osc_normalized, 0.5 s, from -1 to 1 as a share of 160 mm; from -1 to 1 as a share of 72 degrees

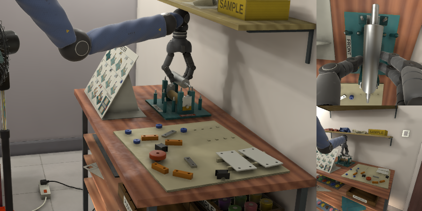R 904 -516 904, 0 0 -100, 77 -63 0, 34, tips 0 -24 176, 15 32 178, -15 32 178. Base. Camera -1007 -1558 1464, 82 49 -30, 52 -85 4

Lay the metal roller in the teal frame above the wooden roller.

[-0.003, 0.000, -0.060, 0.008, -0.007, 0.010, 0.76, 0.000, 0.000, 0.000, 0.000, 0.000, 0.000, 0.000, 0.000, 0.000, 0.000, 0.000, 0.000]
